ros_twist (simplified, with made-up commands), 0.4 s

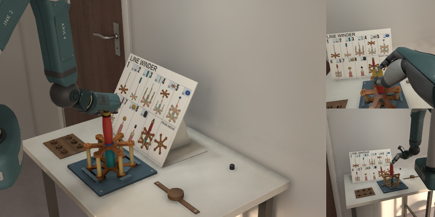R 409 312 973, 8 71 -70, 99 -10 1, 13, tips 14 27 124, 15 66 125, 6 44 64. Camera 184 -971 1538, 28 87 -40, 95 -31 -3

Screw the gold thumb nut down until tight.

twist: {linear: {x: -0.001, y: -0.001, z: 0.000}, angular: {x: 0.05, y: 0.01, z: -0.03}}
gripper: {position: 0.000}
thumb: {thumb_x: 0.000, thumb_y: 0.000, thumb_z: 0.000}
index: {index_x: 0.000, index_y: 0.000, index_z: 0.000}
middle: {middle_x: 0.000, middle_y: 0.003, middle_z: -0.001}
